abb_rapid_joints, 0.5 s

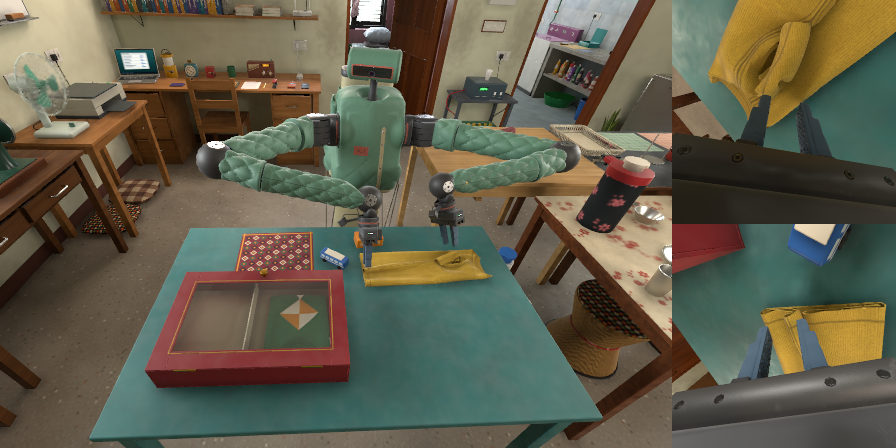R joints 102 40 -104 125 -117 78 0, 709 -75 55, 50 0 -86, -86 1 -50, 30. L joints 99 56 -99 135 66 -95 20, 622 235 61, 39 24 -89, -76 -45 -46, 30. Torso joints 478. Base. Camera 1438 -239 813, -77 6 -63, 5 100 3
T_ROB_R: MoveAbsJ [101.8,39.5,-104.0,124.5,-117.4,78.0,0.2], vmax, fine, tool0;
T_ROB_R: g_MoveTo 29.6;
T_ROB_L: MoveAbsJ [99.0,55.5,-99.4,135.5,66.1,-94.7,20.4], vmax, fine, tool0;
T_ROB_L: g_MoveTo 30.4;
Set_torso [478.1];
Set_base [0.0,0.0,0.0];

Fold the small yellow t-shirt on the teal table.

T_ROB_R: MoveAbsJ [103.8,39.8,-101.8,124.6,-109.5,79.8,-2.1], vmax, fine, tool0;
T_ROB_L: MoveAbsJ [101.3,56.2,-97.2,135.7,73.7,-94.7,19.5], vmax, fine, tool0;
Set_torso [479.1];
Set_base [0.1,0.1,0.0];
